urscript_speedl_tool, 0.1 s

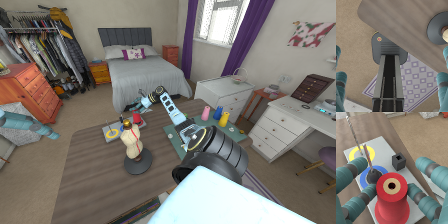R -225 463 603, -86 50 -7, -8 0 100, 53, tips 19 -35 131, 19 34 131, -19 24 131, -19 -25 131. L -324 219 126, 0 100 0, 50 0 87, 112, tips 19 66 131, 19 -66 131, -19 -66 131, -19 66 131. Base. Head -60 39. Camera 623, 1 64 77, 100 -1 0

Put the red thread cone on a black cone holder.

speedl(in_tool([-0.042, 0.001, 0.034, 0.00, 0.00, 0.00]), a=5) # right
rq_move(133) # right
set_thumb([0.000, 0.000, 0.000]) # right
set_index([0.000, 0.000, 0.000]) # right
set_middle([0.000, 0.000, 0.000]) # right
set_ring([0.000, 0.000, 0.000]) # right
speedl(in_tool([0.000, 0.000, 0.000, 0.00, 0.00, 0.00]), a=5) # left
rq_move(0) # left
set_thumb([0.000, 0.000, 0.000]) # left
set_index([0.000, 0.000, 0.000]) # left
set_middle([0.000, 0.000, 0.000]) # left
set_ring([0.000, 0.000, 0.000]) # left
set_base([0.000, 0.000, 0.00])
set_head([0.00, 0.00])
